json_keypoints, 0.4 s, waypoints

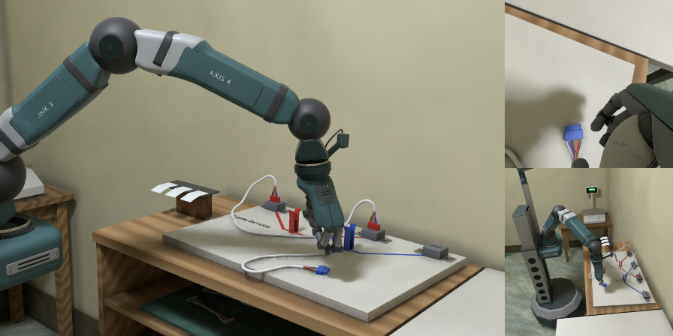R 404 -498 89, 36 43 -83, -38 -74 -55, 24, tips 17 20 107, 17 74 108, 7 44 74. Base. Camera -618 -1063 505, 80 56 -24, 58 -82 2
{"arm": {"points": [360.6, -549.8, 187.9, 412.4, -481.7, 100.9, 395.8, -514.4, 76.5], "thumb": [16.9, 20.0, 106.6], "index": [16.6, 74.1, 107.7], "middle": [6.5, 44.0, 73.7]}, "base": [0.0, 0.0, 0.000]}

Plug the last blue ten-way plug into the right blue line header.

{"arm": {"points": [387.1, -535.6, 195.8, 400.8, -474.3, 91.2, 406.1, -515.7, 76.9], "thumb": [16.8, 20.4, 106.7], "index": [16.6, 74.2, 107.6], "middle": [6.5, 44.0, 73.2]}, "base": [-0.1, 0.0, 0.000]}
